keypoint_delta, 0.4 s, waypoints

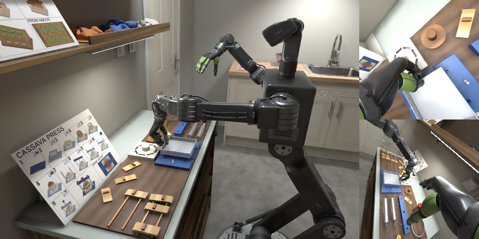R 162 339 1419, -21 96 -17, -75 -27 -60, 96, tips 15 -12 123, 21 106 124, 4 106 125, -13 107 122, -28 104 102. L -71 634 1143, 48 86 -15, 83 -50 -23, 2, tips 15 -39 124, 24 -55 125, 6 -56 125, -10 -42 56, -22 -42 51. Base. Camera 699, 0 40 91, 100 0 0

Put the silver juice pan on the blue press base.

R501500500499499500499499500t500500500i500500500 L499502500498502501506498499t502480492i497510496m500510495r500501501l500500500 B500500500
